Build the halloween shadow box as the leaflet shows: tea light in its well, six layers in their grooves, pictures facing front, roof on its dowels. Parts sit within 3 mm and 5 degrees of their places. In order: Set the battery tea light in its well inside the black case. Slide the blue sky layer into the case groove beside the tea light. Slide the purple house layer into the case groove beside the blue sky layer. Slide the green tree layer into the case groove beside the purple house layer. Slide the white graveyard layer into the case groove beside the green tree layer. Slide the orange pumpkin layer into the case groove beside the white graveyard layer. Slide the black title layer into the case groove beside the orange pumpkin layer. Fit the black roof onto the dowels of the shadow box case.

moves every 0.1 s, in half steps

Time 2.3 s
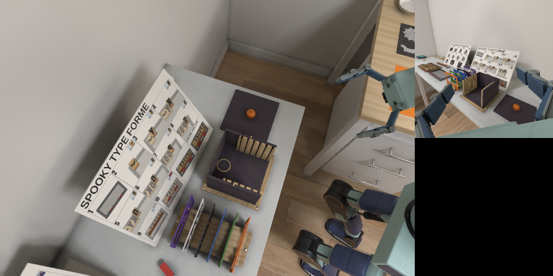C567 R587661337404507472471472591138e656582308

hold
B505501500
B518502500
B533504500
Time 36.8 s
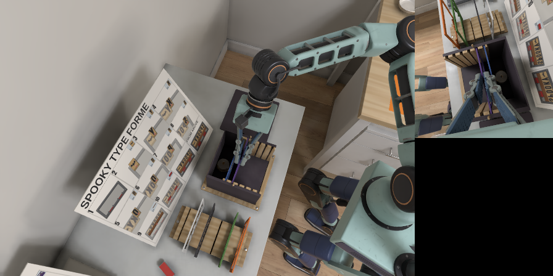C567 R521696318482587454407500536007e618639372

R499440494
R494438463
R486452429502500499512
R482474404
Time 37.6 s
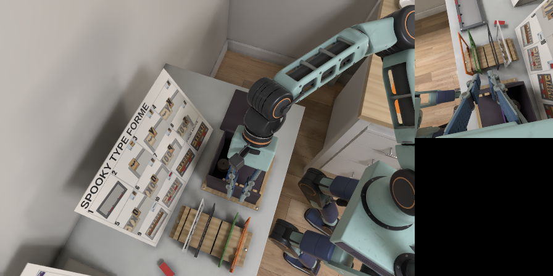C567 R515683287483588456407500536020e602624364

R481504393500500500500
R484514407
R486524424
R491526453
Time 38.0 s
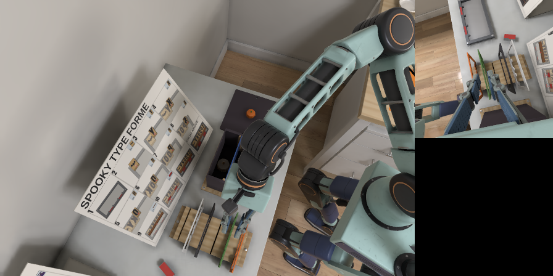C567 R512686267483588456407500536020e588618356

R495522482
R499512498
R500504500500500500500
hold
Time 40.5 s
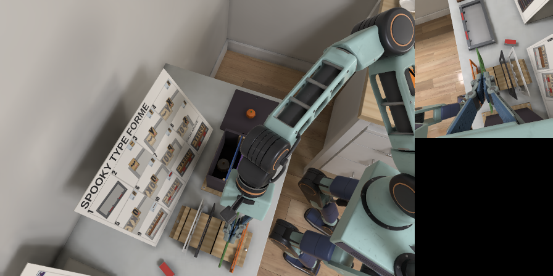C567 R511680264482588456407500537002e588615354

R503396505500498500500
R510416533
R519438567501500497500
R524466591501500497500
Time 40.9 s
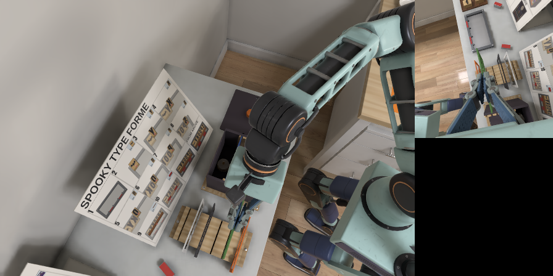C567 R513661272483589457407500537002e594612355

R527490601504498498500
R528500607
R528502607504500498500
R530504606504500495500
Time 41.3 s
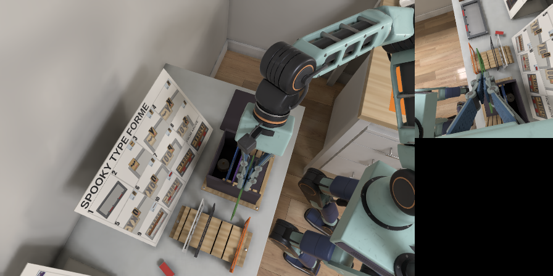C567 R519659294483589458407499536002e606618362

R529506604
R525518593504500498500
R518530574
R510530542
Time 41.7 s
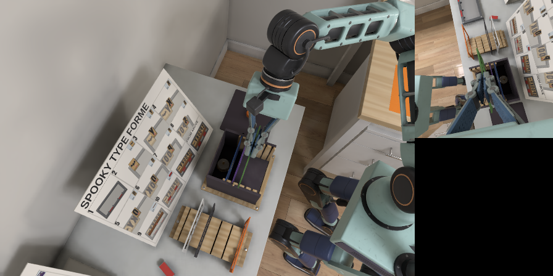C567 R524662312484590460407500536002e616624367

R504522516
R501512502
R500506500502500499500
hold
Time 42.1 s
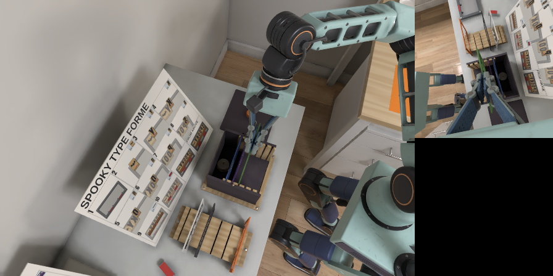C567 R525666315485590460407500536002e617626367

R500500500
hold
hold
R500506500
R498512501
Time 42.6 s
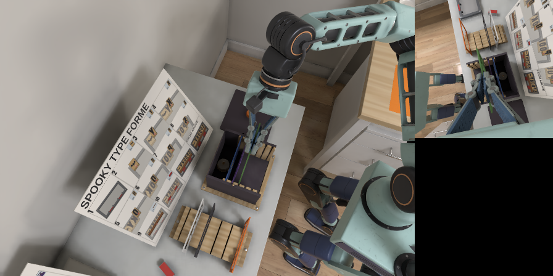C567 R525666316485591461407500536002e617626367

R498514501
R500512500
R501510497
R498510496498500501500
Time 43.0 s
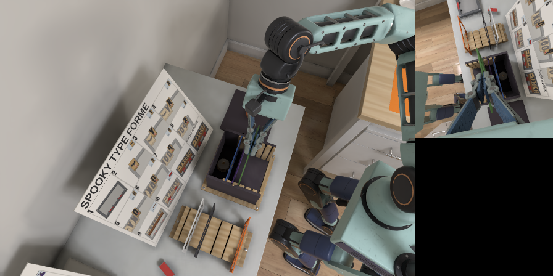C567 R525669315485591461407500536002e617627368

R500514500
R502522504496500502500
R504540507493500504500
R503558510492500502500
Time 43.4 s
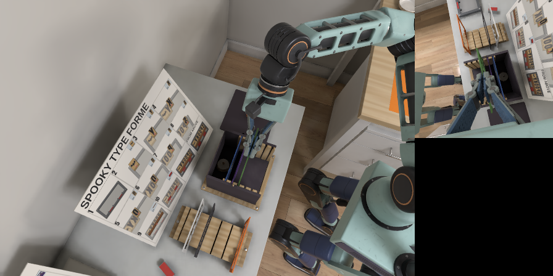C567 R525673316484590459407500536002e619631370

R501572506494500501500
R500580500
R500570500
R500556500
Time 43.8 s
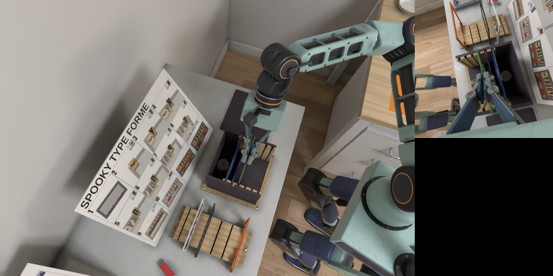C567 R525690316483588455407500536002e620640373

R500536500
R500520500
R501508502
hold
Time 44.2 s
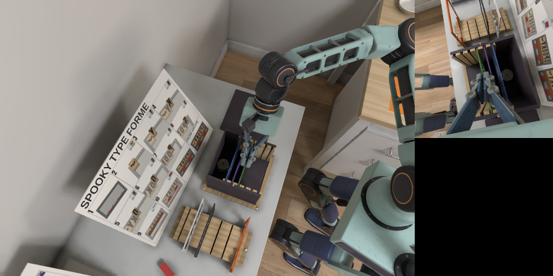C567 R525695316483588455407500536002e621642373

hold
R500502500500500500510
R500502500500500500503
hold
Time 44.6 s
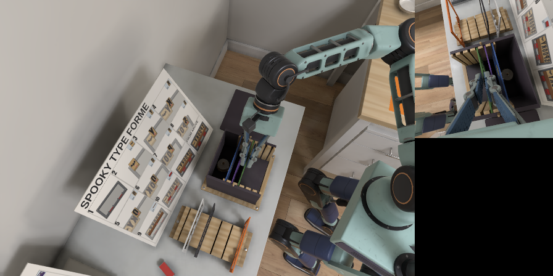C567 R525696316483588456407500536007e621642373

hold
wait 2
R500476500
R495450496e493482495
R480440479e473472491
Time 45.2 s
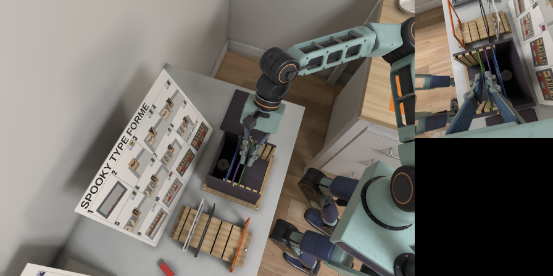C567 R525690316483588456407500536008e620640373

R463446458500500500512e451466487
R446468440e431468484
R436488429e419480483
R433500427
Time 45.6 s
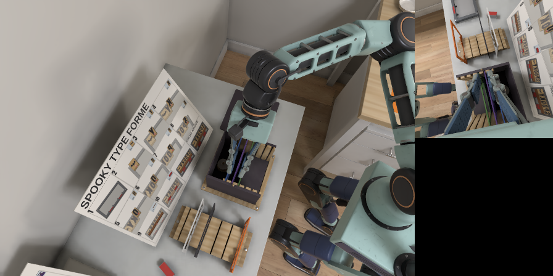C567 R516683307483588456407500536019e606633369

R435502426
R435502426
R433502427
R434502428
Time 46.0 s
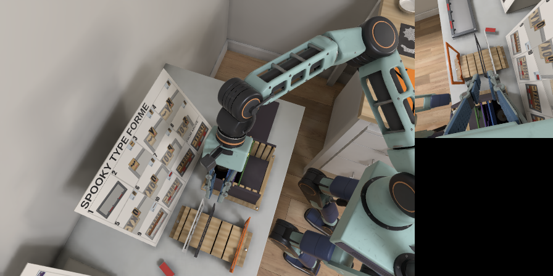C567 R500683288484588456407501536020e587630362

R436506429497500504500
R446516440
R456524455
R474524475
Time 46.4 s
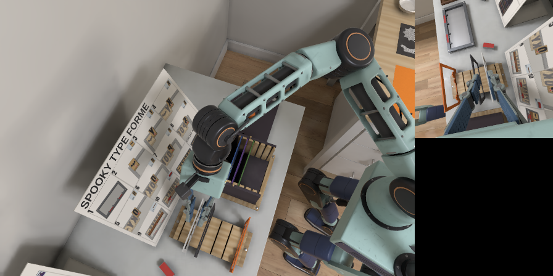C567 R488686275483588455407501535020e573631354

R491518491
R500510500
hold
hold
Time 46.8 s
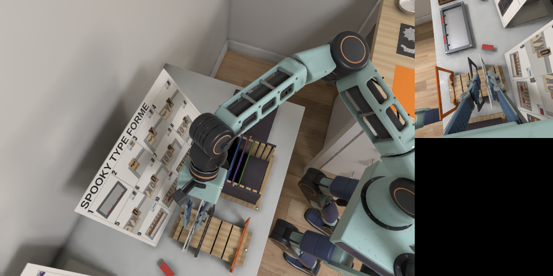C567 R487689274483587455407500536020e572631354

hold
R500518500500502500500
R501536502
R499540503
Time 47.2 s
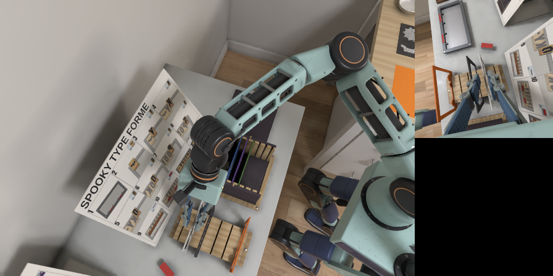C567 R487692274482587455407500537020e572633355

R501532502
R500518500
hold
hold
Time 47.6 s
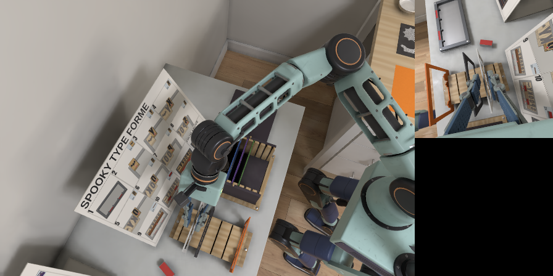C567 R487697274482587455407500537020e572635355

R500500500500500500480
hold
hold
hold
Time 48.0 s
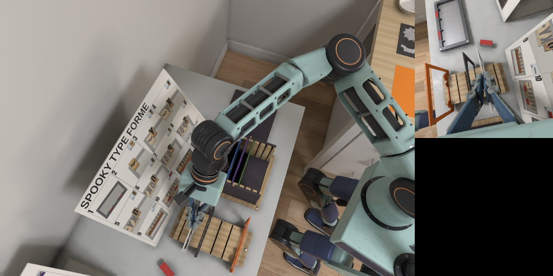C567 R487697274482587455407500537002e572635355

hold
hold
R500472500
R500442500
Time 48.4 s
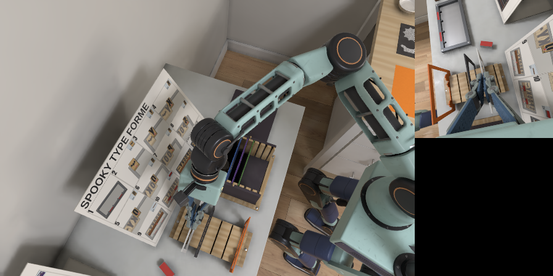C567 R487695274482587454407500537002e572634355

R502418499
R502408499
R500400500
R503400501
